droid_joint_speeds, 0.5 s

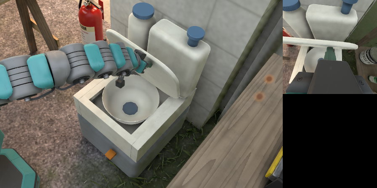R joints -42 10 20 15 -12 15 -33, 745 291 690, 50 51 -70, 71 -70 0, 0. Torso joints 186. Camera 614 -363 1447, 10 56 -82, 99 -8 7

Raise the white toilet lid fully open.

[-0.16, 0.22, -0.08, -0.29, 0.56, 0.14, -0.13, 0.99, -0.005]
